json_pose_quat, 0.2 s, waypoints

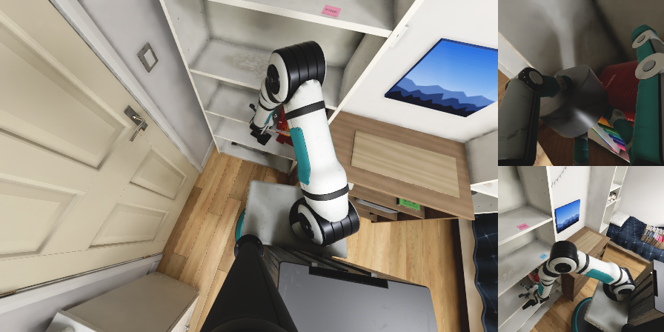R 622 190 89, 69 -13 -71, -18 -98 0, 42, tips 0 -31 146, 89 -29 146, 16 22 146, -16 23 146, -89 -29 145. Base. Camera 0 198 904, 36 5 -93, 16 -99 0
{"arm": {"position": [0.622, 0.190, 0.089], "rotation": [0.035, 0.921, -0.083, 0.380], "gripper": 0.042, "thumb": [0.000, -0.031, 0.146], "index": [0.089, -0.029, 0.146], "middle": [0.016, 0.022, 0.146], "ring": [-0.016, 0.023, 0.146], "little": [-0.089, -0.029, 0.145]}, "base": [0.000, 0.000, 0.000]}

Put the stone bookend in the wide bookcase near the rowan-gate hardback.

{"arm": {"position": [0.671, 0.181, 0.083], "rotation": [0.036, 0.919, -0.085, 0.383], "gripper": 0.027, "thumb": [0.000, 0.000, 0.128], "index": [0.089, -0.028, 0.146], "middle": [0.019, -0.006, 0.133], "ring": [-0.016, 0.005, 0.139], "little": [-0.090, -0.030, 0.145]}}
